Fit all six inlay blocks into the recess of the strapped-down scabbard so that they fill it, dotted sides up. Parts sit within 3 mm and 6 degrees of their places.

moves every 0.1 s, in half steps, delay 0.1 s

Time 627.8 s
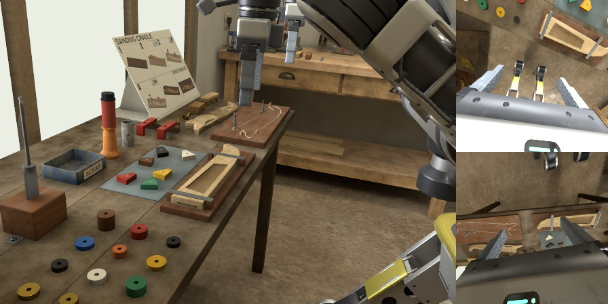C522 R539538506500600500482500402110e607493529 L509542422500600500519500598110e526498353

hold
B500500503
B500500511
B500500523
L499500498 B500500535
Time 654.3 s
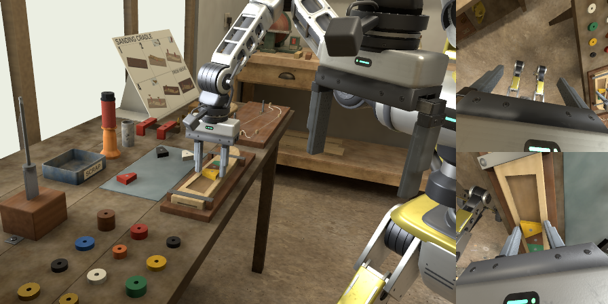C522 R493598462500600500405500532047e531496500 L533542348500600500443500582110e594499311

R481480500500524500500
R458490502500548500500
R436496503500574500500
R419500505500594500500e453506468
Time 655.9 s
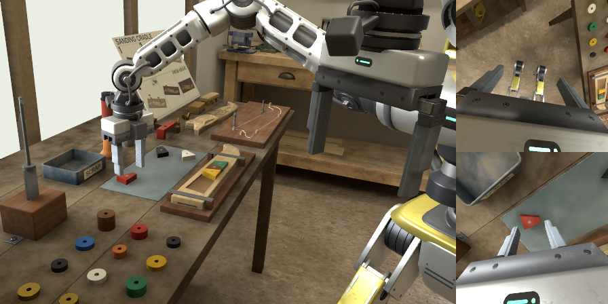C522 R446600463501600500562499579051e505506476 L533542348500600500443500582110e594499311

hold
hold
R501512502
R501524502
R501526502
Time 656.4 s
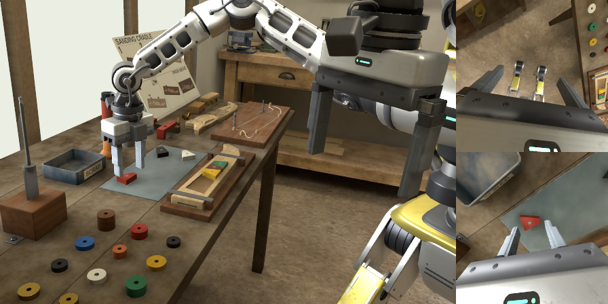C522 R446602464500600500561499579051e505507476 L533542348500600500443500582110e594499311

R500520500
hold
hold
hold
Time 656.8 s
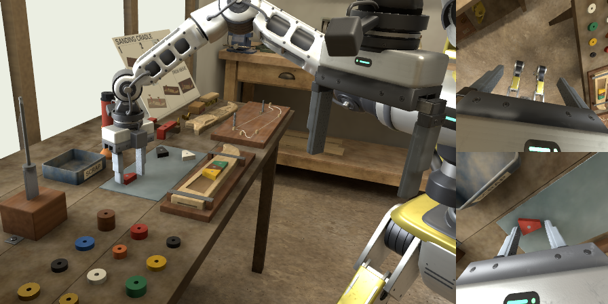C522 R446606464500600500561499579051e504509476 L533542348500600500443500582110e594499311

R500500500498500501460
R500502500498500501460
R500502500500500500460
R500502500500500500490
R500502500500500500490
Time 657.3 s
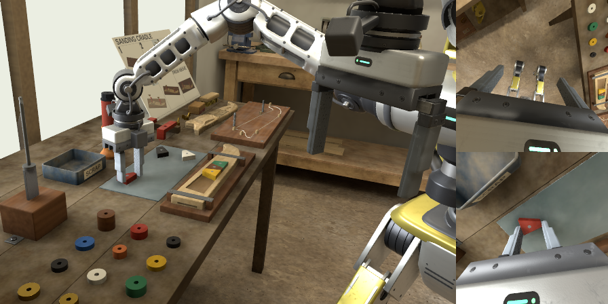C522 R446606464500600500561500579040e504509476 L533542348500600500443500582110e594499311

R500502500500500500490
hold
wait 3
R500476500
R502452499500502500500
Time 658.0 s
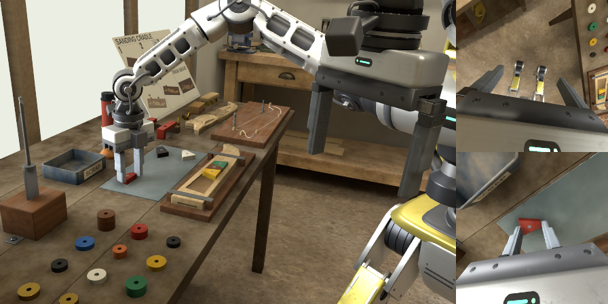C522 R446606464500600500561500579040e504509476 L533542348500600500443500582110e594499311

R515442495501514502500
R535450492500530500500e532452508
R563466487500554500500e542452524
R586482481499574498500e550456534
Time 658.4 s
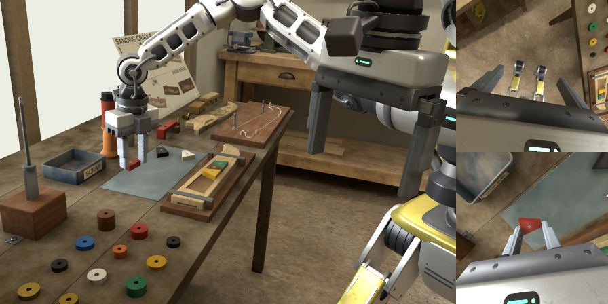C522 R450595463499600500569501572040e509501477 L533542348500600500443500582110e594499311

R602492477499588498500e552462539
R606498476499594498500e552470539
R604502477499592498500e547476532
R598506479501586497500e541482526
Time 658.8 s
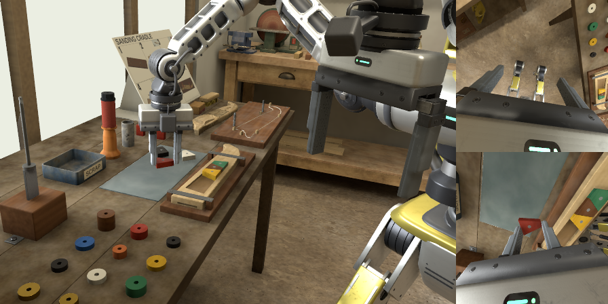C522 R470593459499600500598501520040e520492485 L533542348500600500443500582110e594498311

R583508482501572497500e530484513
R562508485500556500500e519480493
R537506491500536500500e510482486
R520502495499518498500e504488488
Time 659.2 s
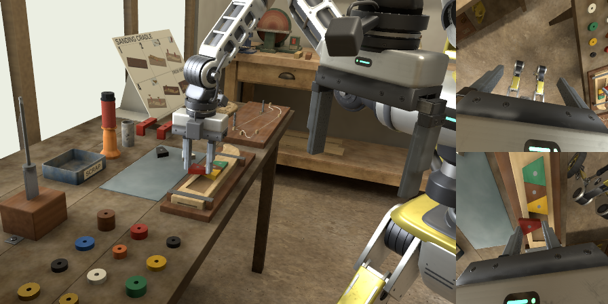C522 R486594455500600500596500472040e527488487 L533542348500600500443500582110e594499311

R508502499499508498500e501496496
hold
hold
hold
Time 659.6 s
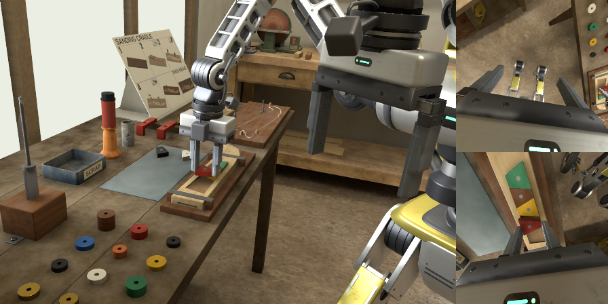C522 R490595454500600500591500459040e527486486 L533542348500600500443500582110e594498311

R499506498
R501514497500498500500
R502516499
R501514502
R502510506
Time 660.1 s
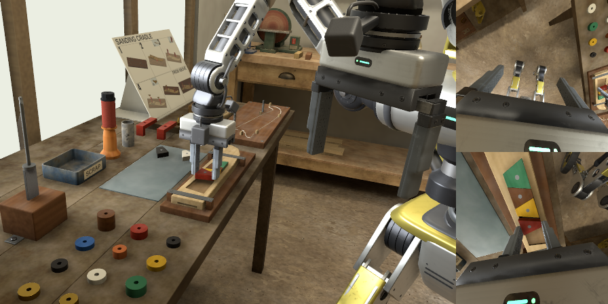C522 R490597454500600500592500460040e526487485 L533542348500600500443500582110e594498311

R502508506
R501504504
R501502502
R500502500
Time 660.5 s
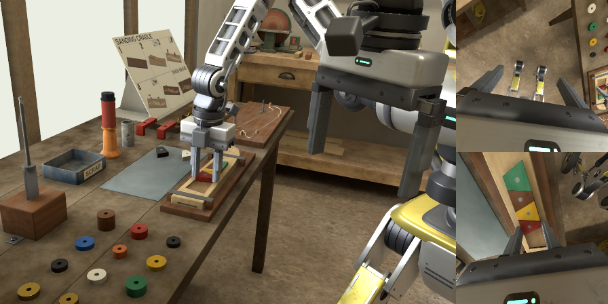C522 R490599455500600500592500460040e525488485 L533542348500600500443500582110e594498311

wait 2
R500502500500500500510
hold
R500500500
hold
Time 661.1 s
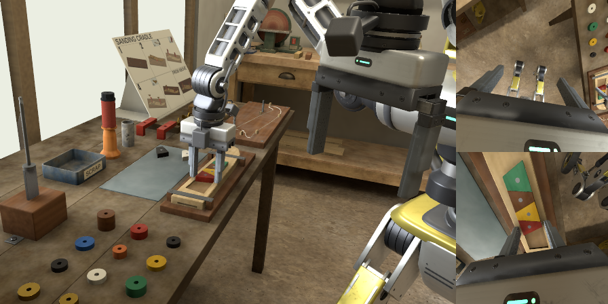C522 R490599455500600500592500460050e525488485 L533542348500600500443500582110e594498311

R500492500
R500480500
R497474510500504500504
R492480526500510500500
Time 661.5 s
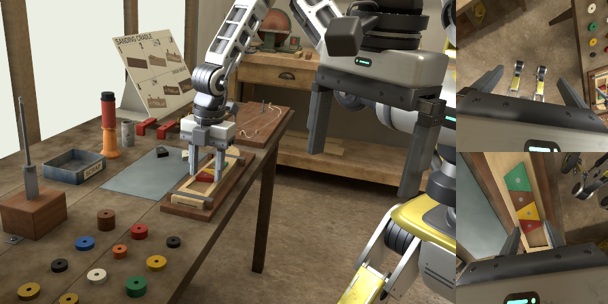C522 R490597455500600500592500460050e526487485 L533542348500600500443500582110e594498311

R483490555500518500500
R474498583500530500500
R467500607500538500500
R463500619500542500500
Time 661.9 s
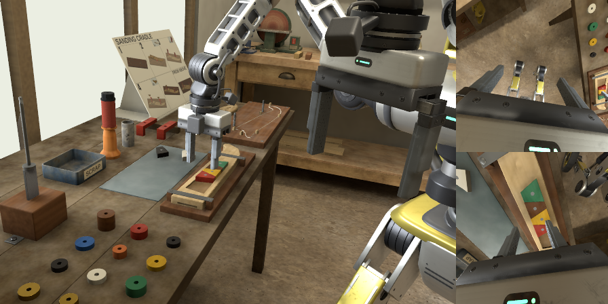C522 R487594466500600500585500448054e531487491 L533542348500600500443500582110e594498311

R463506619500542500500
R463514614502540499500e499534534
R469522600502536499500
R475528581502528499500
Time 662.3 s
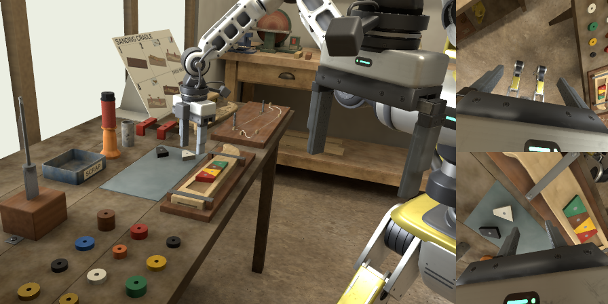C522 R480595488500600499569500427054e533493499 L533542348500600500443500582110e594499311

R483524555502520499500
R490516533502512499500
R495508517501506502500
R498502505501502502500
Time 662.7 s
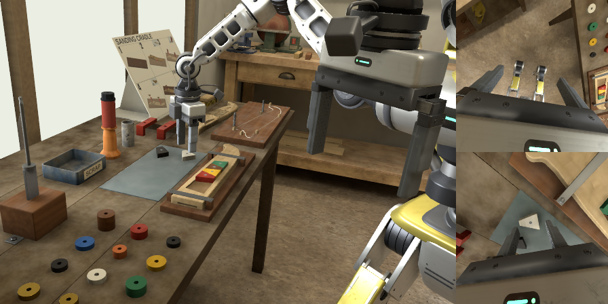C522 R475600503501600500553499415054e530499502 L533542348500600500443500582110e594499311

hold
hold
hold
R500512500
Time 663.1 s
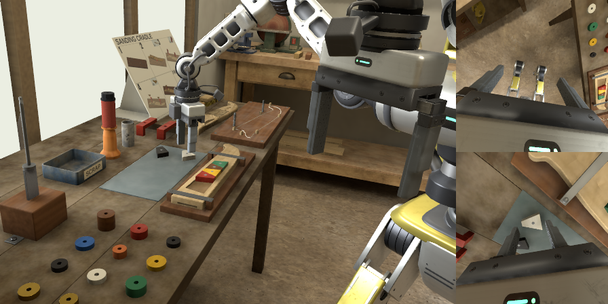C522 R475600504500600500552500415054e530499502 L533542348500600500443500582110e594499311

R500526500
R500528500
R500520500
hold
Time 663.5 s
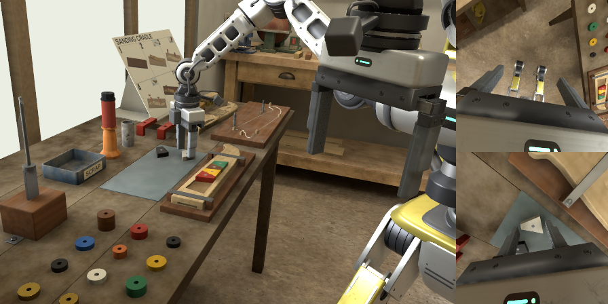C522 R475604504500600500552500415054e528501503 L533542348500600500443500582110e594499311

R500504500
hold
R500500500500500500460
R500500500500500500460
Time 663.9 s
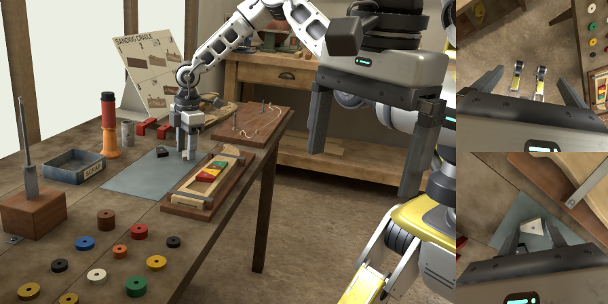C522 R475606504500600500552500415054e528502503 L533542348500600500443500582110e594499311

R500500500500500500460
R500500500500500500490
R500500500500500500490
R500500500500500500490
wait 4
R500476500
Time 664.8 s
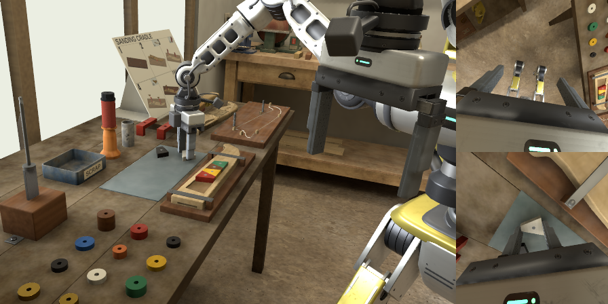C522 R475606504500600500552500415041e528502503 L533542348500600500443500582110e594499311

R499452498
R503442484500494500500
R509450465500486500500
R514466438500476500500
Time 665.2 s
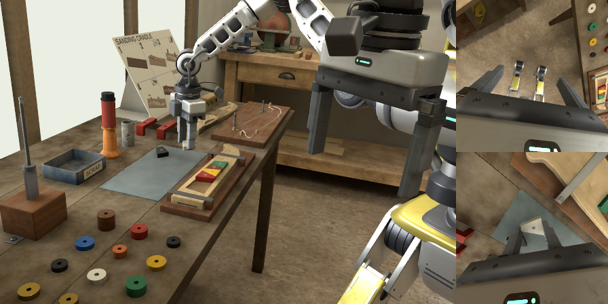C522 R475597502500600500555500416041e531497501 L533542348500600500443500582110e594499311

R521482414499468498500e509476482
R524492399499464498500e500480481
R525496394500462500500
R526500392500460500500
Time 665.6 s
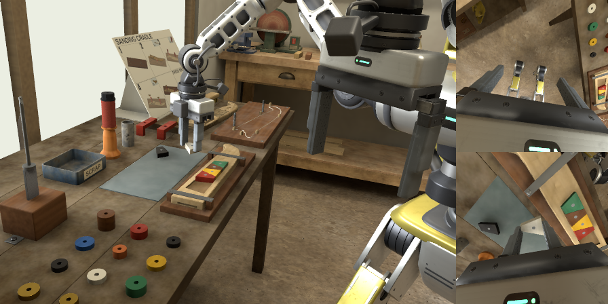C522 R480593483500600500573500432041e533491497 L533542348500600500443500582110e594499311

R527502393498460501500
R525502396498462501500
R524504403498464501500
R519506419499470498500
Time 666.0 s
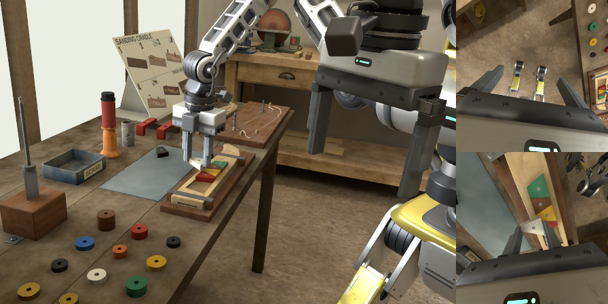C522 R485593461500600501589501455041e529488490 L533542348500600500443500582110e594498311

R513508440499478498500
R508506463498486501500
R504502480498492501500
R501500491
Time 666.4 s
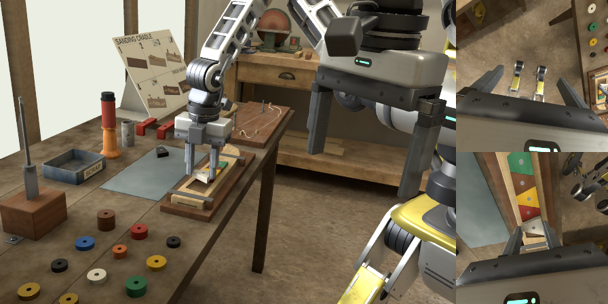C522 R488595450500600501595500468041e524487483 L533542348500600500443500582110e594498311

hold
hold
hold
R501506502500502500500
R501514502
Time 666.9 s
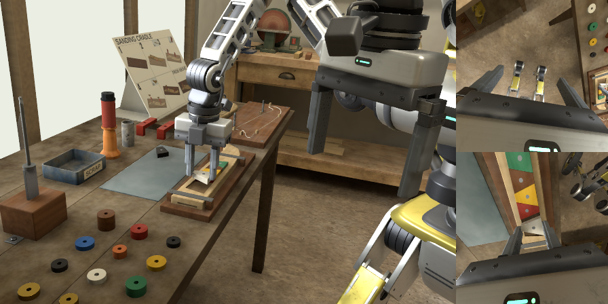C522 R488595449500600500595500470041e524488483 L533542348500600500443500582110e594498311

R501516502
R501514502e492508503
R502510506
R503508508
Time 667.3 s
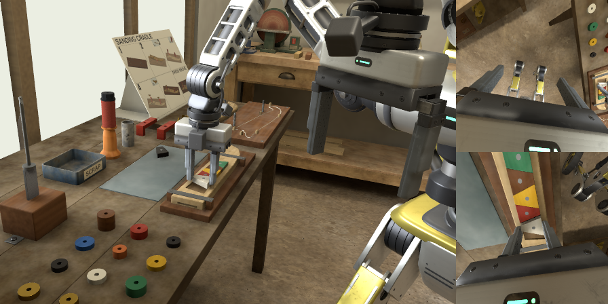C522 R488598449500600500595500469041e522489483 L533542348500600500443500582110e594498311

hold
R500502500
hold
hold
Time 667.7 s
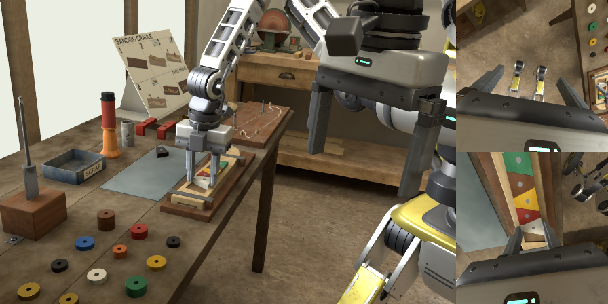C522 R489599450500600500595500469041e522489483 L533542348500600500443500582110e594498311

R500500500
hold
R500500500500500500510
hold
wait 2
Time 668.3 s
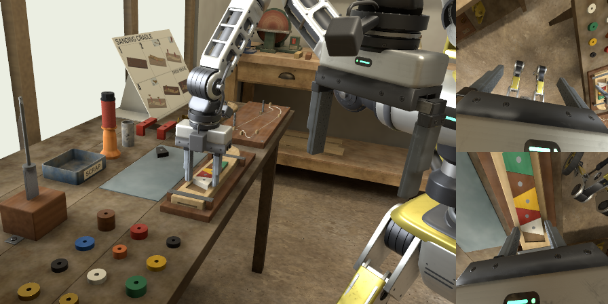C522 R488599450500600500595500469051e522489483 L533542348500600500443500582110e594498311

R500498500
R500486500
R499476503500502500505
R493476517500506500500
R483484536500510500500
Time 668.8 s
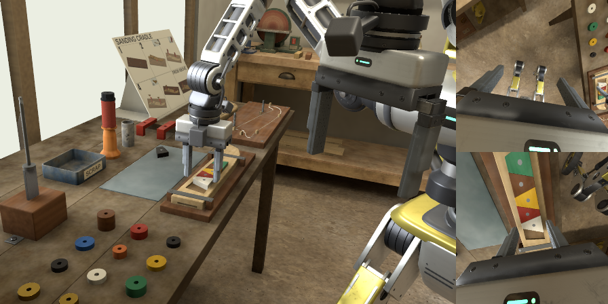C522 R488595450500600500595500468056e524488484 L533542348500600500443500582110e594498311

R468494566500518500500
R454500592500524500500
R446502608500528500500
R444500613500532500500
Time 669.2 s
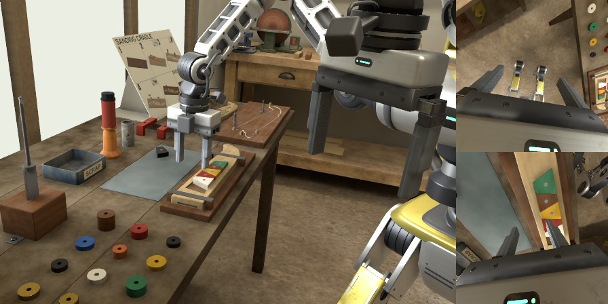C522 R481594466500600500589500455056e527490491 L533542348500600500443500582110e594498311

R443500615502532499500
R443502615502532499500e494540532
R445510610503530501500e487546530
R449518602501530502500
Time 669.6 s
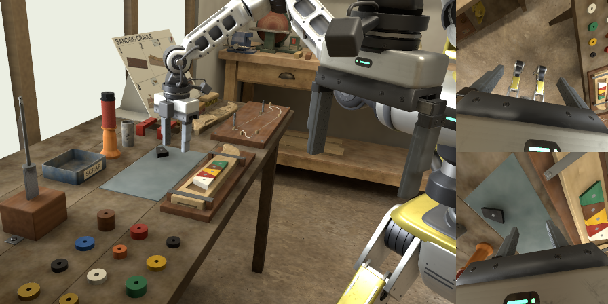C522 R468594490501600499576499435056e527497499 L533542348500600500443500582110e594499311

R458524587502524499500
R468528566502518499500
R480522539501512502500
R488512521501506502500
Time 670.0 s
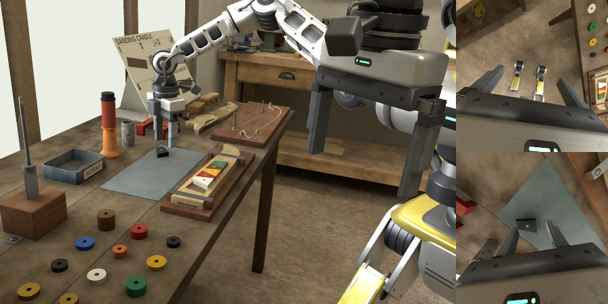C522 R460599507501600499565499424056e523508503 L533542348500600500443500582110e594499311

R494504508
hold
hold
hold
R500512500
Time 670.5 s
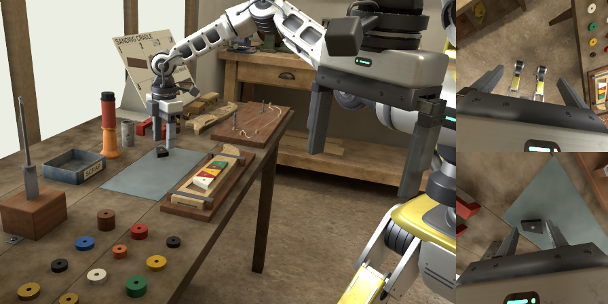C522 R459600508500600500564500423056e522510504 L533542348500600500443500582110e594499311

R500524500
R500528500
R500520500
R500510500
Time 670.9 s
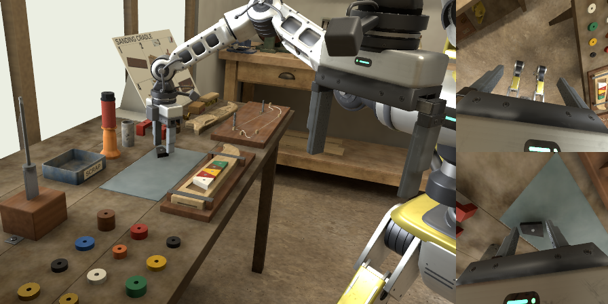C522 R459604508500600500564500423056e521512504 L533542348500600500443500582110e594499311

hold
hold
R500500500500500500460
R500500500500500500460
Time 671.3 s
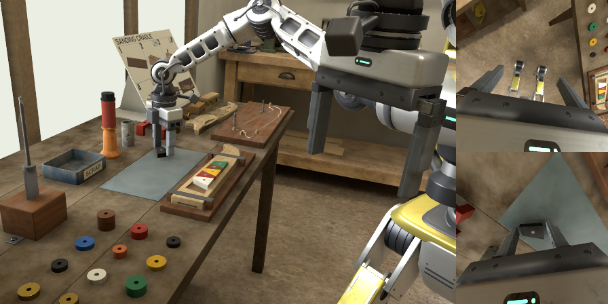C522 R459606508500600500564500423056e521513504 L533542348500600500443500582110e594499311

R500502500500500500460
R500502500500500500490
R500500500500500500490
R500500500500500500490
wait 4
R500476500
R500452500500498500500
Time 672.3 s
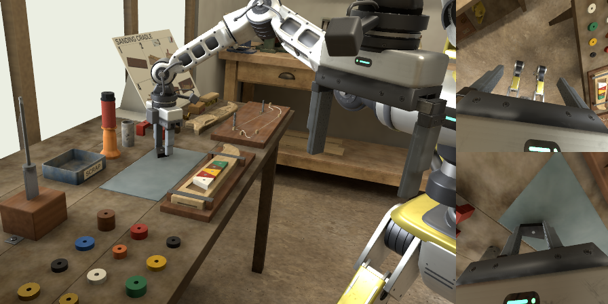C522 R459606508500600500564500423044e521513504 L533542348500600500443500582110e594499311

R503442490500486500500
R510450480500468500500
R515466463500442500500
R520482449500420500500
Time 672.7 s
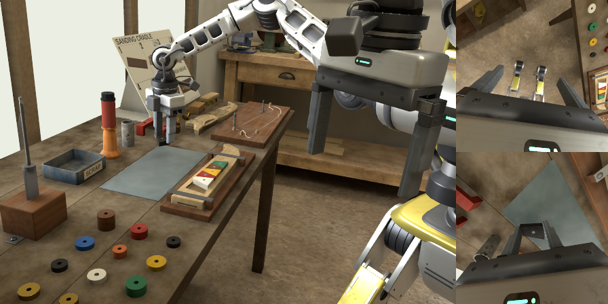C522 R460595506499600500572500430044e524507503 L533542348500600500443500582110e594499311

R521492440500406500500
R523498437500400500500
R525500436500396500500
R526500436499396498500
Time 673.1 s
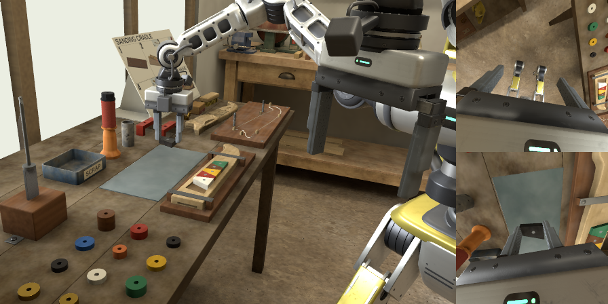C522 R465593495500600500599501489044e528504504 L533542348500600500443500582110e594499311

R526500436499398498500e506512513
R524500435500398500500e505516513
R524500435498398501500
R525500436498398501500
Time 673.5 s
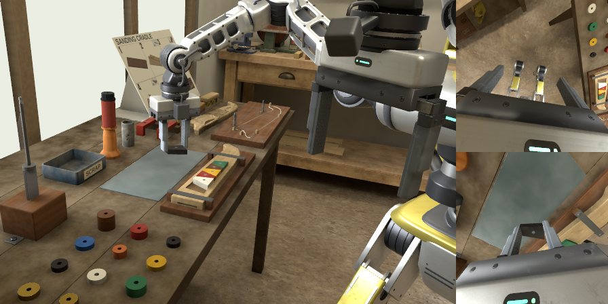C522 R470593481500600500580500560044e529506507 L533542348500600500443500582110e594499311

R525500436498398501500
R525500436500398500500
R525500436500398500500
R526500436500396500500
